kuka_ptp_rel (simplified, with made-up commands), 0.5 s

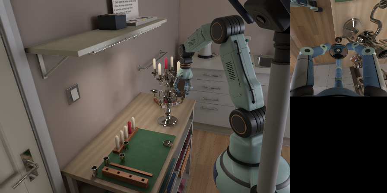R joints 47 18 100 6 57 -15, 337 -345 241, 3 0 -100, 82 -57 2, 46, tips 0 -31 146, 27 15 146, -28 16 146. Torso joints 309. Base. Camera 82 816 775, 37 -82 -43, -92 -39 -4

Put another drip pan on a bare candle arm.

PTP_REL {A1 -1.11, A2 -0.94, A3 1.78, A4 -0.05, A5 -0.93, A6 1.06}
GRIP(31.7)
